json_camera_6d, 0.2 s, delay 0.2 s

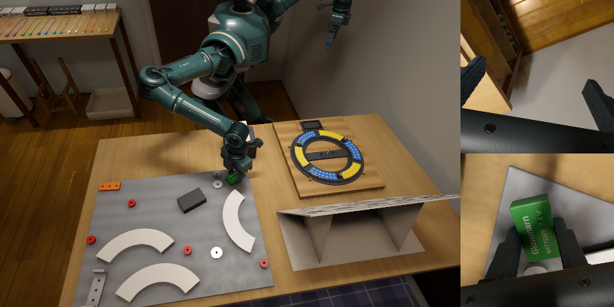R 19 79 939, -1 66 75, 65 58 -49, 37. L 435 -487 1121, -1 65 76, 44 -68 59, 110. Base. Camera 792, 1 -65 -76
{"right": {"position": [0.019, 0.079, 0.939], "rotation": [0.758, -0.485, 0.436, 0.652, 0.577, -0.491], "gripper": 0.037}, "left": {"position": [0.435, -0.487, 1.121], "rotation": [-0.897, -0.343, 0.280, 0.443, -0.676, 0.589], "gripper": 0.110}, "base": [0.000, 0.000, 0.000]}

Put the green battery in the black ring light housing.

{"right": {"position": [0.020, 0.067, 0.927], "rotation": [0.758, -0.486, 0.436, 0.652, 0.577, -0.491], "gripper": 0.000}, "left": {"position": [0.435, -0.487, 1.121], "rotation": [-0.897, -0.343, 0.280, 0.443, -0.676, 0.589], "gripper": 0.110}, "base": [0.000, 0.000, 0.000]}
